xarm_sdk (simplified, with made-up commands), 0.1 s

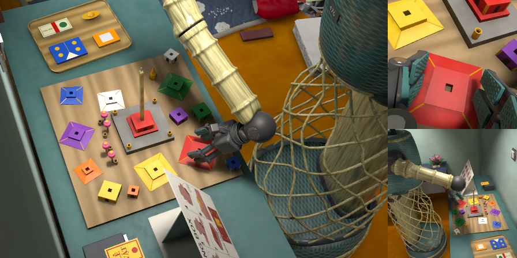R 515 49 52, 61 -31 -73, -45 -89 0, 72. Camera 821 884 1478, -18 -52 -83, -97 22 7
arm.set_servo_cartesian([514.6, 48.5, 51.6, -179.7, -43.1, -27.2])
arm.set_gripper_position(547)

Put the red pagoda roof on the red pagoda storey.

arm.set_servo_cartesian([514.7, 48.3, 51.3, -179.7, -43.1, -27.2])
arm.set_gripper_position(387)
